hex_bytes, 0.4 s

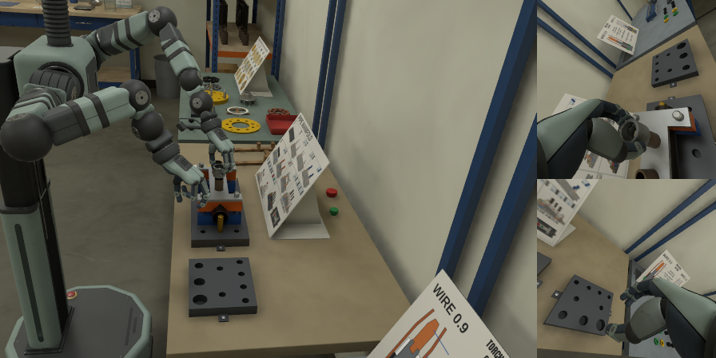R -140 558 929, 0 100 0, 96 0 -28, 40, tips 13 13 105, 20 66 106, 6 65 105, -9 34 55. L -96 617 1226, -2 100 -2, -80 0 60, 30, tips 14 -17 105, 21 -60 105, 5 -60 105, -8 -36 47. Base. Camera 808, 4 46 89, 100 -8 0

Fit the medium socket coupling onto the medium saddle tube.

8078007FF8008008007FF8008008008008008008008008008008008007F87FF8B0800800800CF6800800800800800800800800800800800800800800800
